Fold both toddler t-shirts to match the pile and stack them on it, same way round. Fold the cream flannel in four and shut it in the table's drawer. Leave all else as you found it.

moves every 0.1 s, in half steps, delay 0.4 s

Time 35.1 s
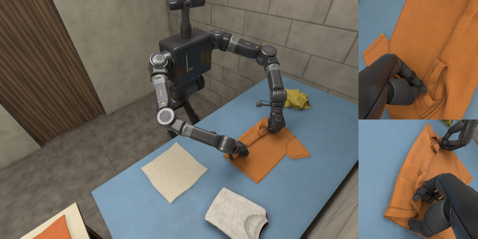C543 R557722407500600500579499562044t513518624i522575626m504578625r487579622l472582609e474664427 L613721451495593537489463592000t511450621i521457623m506446628r488453622l472451610e618645531

R515474476 L490492506524500503500
R513466476 L492492506524500503500
R511460478 L492492506522500503500
R507460482500500502500 L494492506520500501500
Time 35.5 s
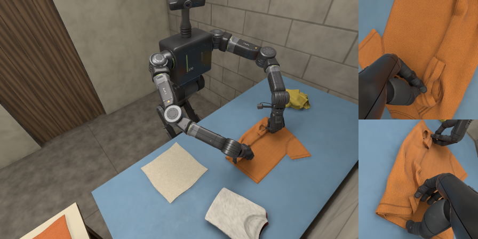C543 R562720401501600500579499562047t515516624i521577626m504578625r487578622l473580609e483660428 L611719453493585553490447584000t511450621i521457623m506446628r488453622l472451610e614644524

R504460484 L492494506518500501500
R502464488 L492494504516500502500
R500470492 L494494504512500502500
R500480496
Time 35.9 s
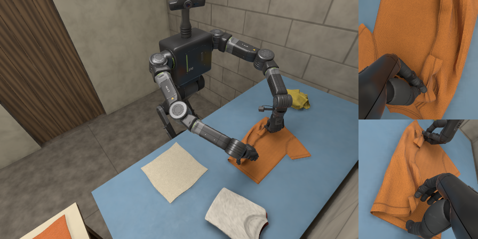C543 R564713396500600501579500562047t515516624i521577626m504578625r487578622l473580609e489655428 L610718454492576565491434575000t511450621i521457623m506446628r488453622l472451610e609644517

hold
hold
L500498504500500500500
R498498504
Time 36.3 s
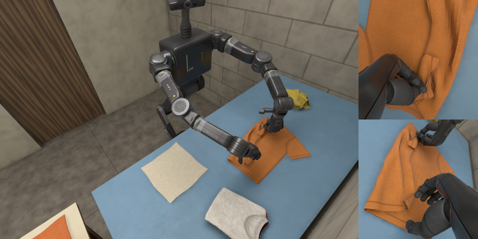C543 R564708394500600500579500562047t515516624i521577626m504578625r487578622l473580609e492651428 L609717455491571570491429570000t511450621i521457623m506446628r488453622l472451610e605644513

L498498502
hold
hold
hold
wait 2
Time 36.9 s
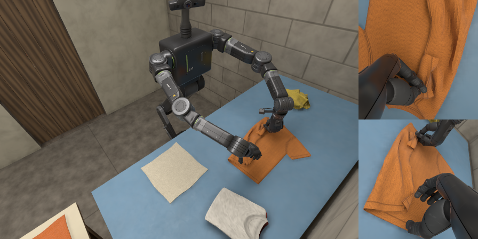C543 R564708394500600500579500562047t515516624i521577626m504578625r487578622l473580609e492651428 L609717455491571570491429570000t511450621i521457623m506446628r488453622l472451610e605645513

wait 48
R500498504500504500500
R500498504500510500500 L500498504498500500500
R500498506498516500500
R500498506498518500500 L500496502496500498500
R502498506500518498500 L498496502
R502500506500520498500 L498496502496498500500
R502500508500522500500 L498498504496498500500
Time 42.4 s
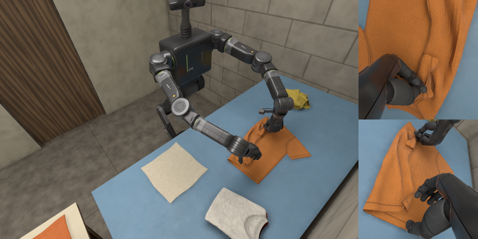C543 R565708394500600500581500558047t515516624i521577626m504578625r487578622l473580609e489653427 L609717455491571570491430571000t511450621i521457623m506446628r488453622l472451610e605645513

R502500506500522500500e476504493
R504500506500524500500 L498496504496500498500
R504500506500526500500 L498496502494500498500
R504500508500526500500
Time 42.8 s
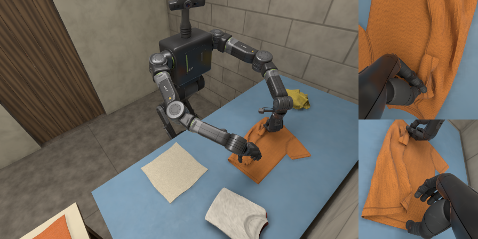C543 R565709395500600500588500547047t515516624i521577626m504578625r487578622l473580609e483655426 L609717455491573568491431572000t511450621i521457623m506446628r488453622l472451610e607644515

R502500506500528498500 L500496504496498500500
R504500506500530498500 L500496504494498500500e508492508
R504500506500530500500
R504500508500530500500 L498496502494500498500
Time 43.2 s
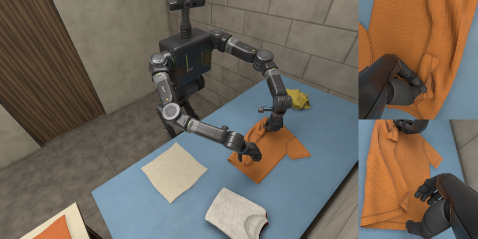C543 R566709396499600500595501532047t515516624i521577626m504578625r487578622l473580609e478656425 L609717455492575566490434574000t511450621i521457623m506446628r488453622l472451610e609644517

R504502508500532500500 L498498504494498498500
R504502506500534500500 L500496504494498498500
R504502508498534500500 L500496504494498500500
R502502506498534498500 L498496504494500500500
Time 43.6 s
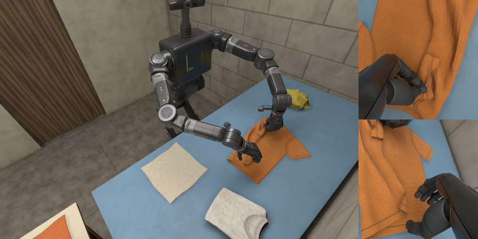C543 R567710396500600500599500512047t515516624i521577626m504578625r487578622l473580609e473657424 L609717455491577563489436576000t511450621i521457623m506446628r488453622l472451610e610643518

R502502506500536498500 L498498504494500498500
R504502506500536500500e498498498 L498498504494498498500
R504502504500536500500 L498496502494498498500
R502502504500534500500 L500496504492498500500
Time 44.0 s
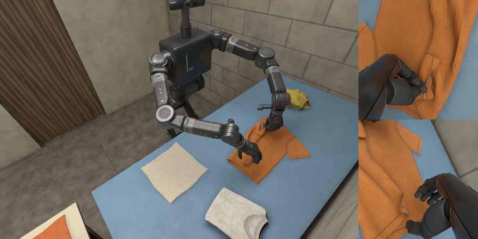C543 R568711397500600500599500489047t515516624i521577626m504578625r487578622l473580609e470658424 L609716455491579560488439578000t511450621i521457623m506446628r488453622l472451610e612642521

R500502504500532500500 L500496504492500498500
R500504504500522500500 L498498504494500498500
R502504504500512500500 L498498504494498498500
R502504504500506500500 L498498502494498500500
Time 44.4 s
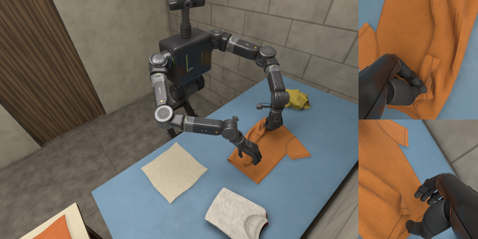C543 R569711398500600500594500465047t515516624i521577626m504578625r487578622l473580609e469658424 L609716455492582557487443581000t511450621i521457623m506446628r488453622l472451610e614642524

R500504504498506500500 L498498504492498500500
R500506504498506500500 L498496504492500498500t504500501i500498501m498507496r500496500l500496500
R500506504498506500500 L500496504494498498500t508475485i498515492m499516491r500500499l500500499
R500504504500506498500 L498496502494498498500t509472483i497517491r500501500
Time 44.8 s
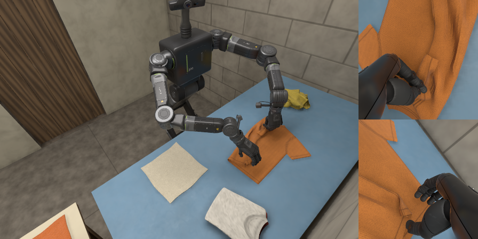C543 R569713398500600500588500453047t515516624i521577626m504578625r487578622l473580609e470659424 L609716456492585553485447583000t511450621i521457623m506446628r488453622l472451610e616642526

R500504502500506498500 L498498502494498498500i497518490r500502500l500502500
R500504502500506500500 L498498504492500498500t509472483m503516491
R500506504500506500500 L498498504494500500500t504506503i501493503m502504498r500496500l500496500
R500506504498506500500 L498496504494498500500t503507502
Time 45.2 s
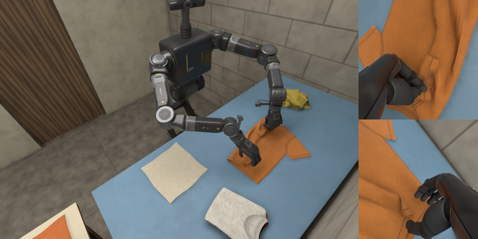C543 R569714399500600499586499449047t515516624i521577626m504578625r487578622l473580609e470660425 L609716456492587549484451586000t511450621i521457623m503446628r488451621l472450609e617642529

R500506502500506498500 L500496502494498498500t503507502i502493502r500497500
R500504502500506498500 L500496504492498498500m501503498
R500504502500506500500 L498496504492498498500t503503501i501497501m501504497
R500506504498506500500 Li501497502
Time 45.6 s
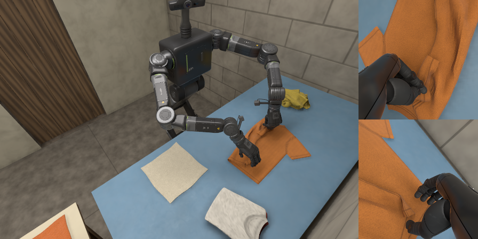C543 R570716399501600499583499445047t515516624i521577626m504578625r487578622l473580609e471662425 L609716456492589544483455588000t511451622i521454624m503446628r488450622l472448609e619642531

R500506502498506500500 L498498502494500498500t502503501m500504498
R500506502500506498500 L500498502494500498500i501497501
R500504502500506498500 L498496504494498498500t501503501i501497501
R500506502 L498496504494498500500
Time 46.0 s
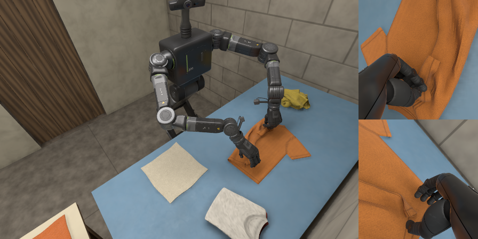C543 R570717399501600499581498442047t515516624i521577626m504578625r487578622l473580609e471663426 L608716456493591540482459590000t511452621i522454624m504446627r488449622l472447609e620642534

R500506502500504500500 L498496504494498500500t501503501
R498506502500506500500 L500498502494498498500i502497501
R498506502498506500500 L498498502494500498500m500503498
R498504502498504500500 L498498502494500498500t501503501
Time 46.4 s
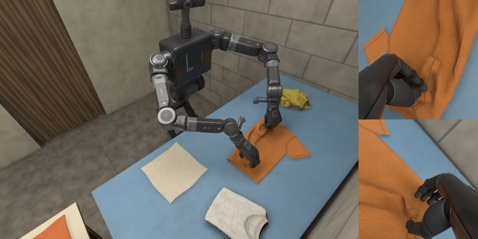C543 R570719399502600498579497439047t515516624i521577626m504578625r487578622l473580609e471664427 L608716456493593537481463591000t511452621i522454624m503446627r488449622l472447609e621642536

R498504502500504500500
R498504502500504500500 L498496502496498500500i500498501
R500506500500504500500 L498496502496500500500
R500504500500504500500 L498496504494500498500
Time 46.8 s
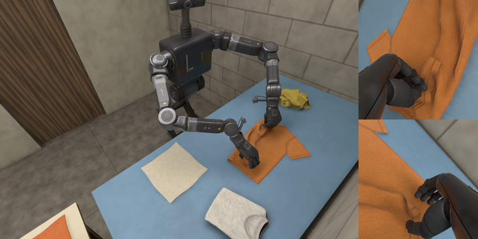C543 R570720399502600498577497436047t515516624i521577626m504578625r487578622l473580609e472665427 L608716456494594533480467592000t511453621i524453624m503447627r488449622l472447609e622642538

R498504502500504498500
R498504502498504498500 L498498502496498500500i500501500
R498504502 L498498502496498500500i499501500
R500502502500504500500 Le502494502
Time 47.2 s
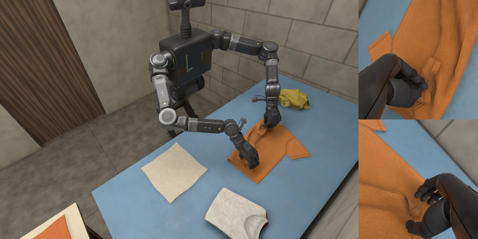C543 R570722399502600498575497434047t515516624i521577626m504578625r487578622l473580609e473666428 L608716456494595530480469593000t512453621i524451625m503447626r488449622l472447609e622642540

R500502502 L498498502498500498500
R498502502 L498498502498500498500
R498502502500502500500 L498496502496500500500
hold
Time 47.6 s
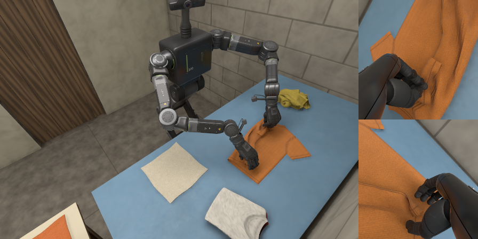C543 R570723399502600497573496432047t515516624i521577626m504578625r487578622l473580609e473667428 L608716456494596527479472594000t511454621i523451625m503447626r488449622l472447609e623642541

hold
L498498500
hold
hold
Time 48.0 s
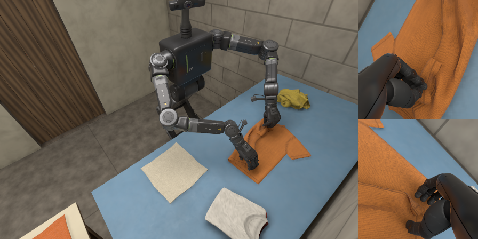C543 R570724399502600498572497431047t515516624i521577626m504578625r487578622l473580609e473667429 L608716457494597525478474594000t511454621i523451625m503447626r488449622l472447609e623642542

hold
Rt500503501i500497500m500497500r500497500l500496500
Rt500505500i500494500m500495500r500495500l500494500
Ri500494500m500495500r500495500l500494500
Rt500505500i500494500m500495500r500495500l500494500
Rt500504500i500494500m500495500r500495500l500495500 Lm501503499
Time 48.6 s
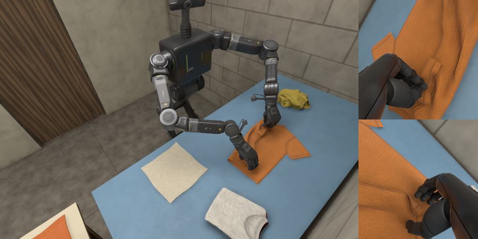C543 R570724399502600498572497431045t515517625i521576626m504577625r487576622l473578609e473667429 L608716456494597525479474594000t511454621i523451625m503447626r488449622l472447609e623642542

Rt500504500i500494500m500495500r500495500l500495500
Rt500505500i500494500m500495500r500495500l500495500
Rt500505500i500494500m500495500r500495500l500495500
Rt500505500i500494500m500495500r500495500l500495500
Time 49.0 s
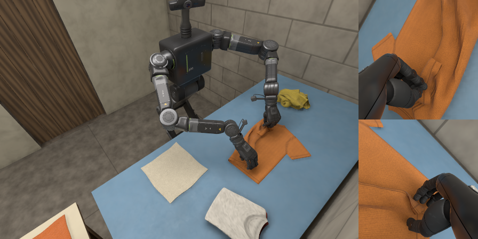C543 R570724399502600498572497431034t515522625i521569626m504571625r487571622l472571609e473667429 L608716456494597525479474594000t511454621i523451625m503447626r488449622l472447609e623642542

Rt500506500i500493500m500495500r500495500l500495500 Lm500502499
Rt500506500i500493500m500495500r500495500l500495500
Rt500506500i500493500m500495500r500495500l500495500
Rt500506500i500493500m500495500r500495500l500495500
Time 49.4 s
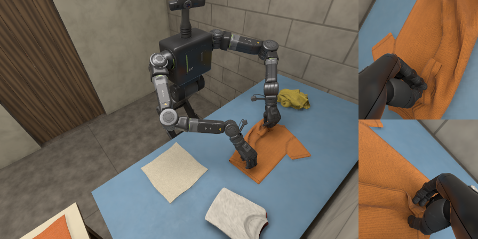C543 R570724399502600498572497431021t515527625i521561626m504564625r487564622l472564609e473667429 L608716456494597525479474594000t512454621i523451625m503448627r488449622l472447609e623642542

Rt500507500i500492499m500495500r500495500l500495500
Rt500507499i500493498m500494500r500495500l500495500
Rt500508499m500494499r500494500l500495500
Rt501504499m500494500r500494500l501495500
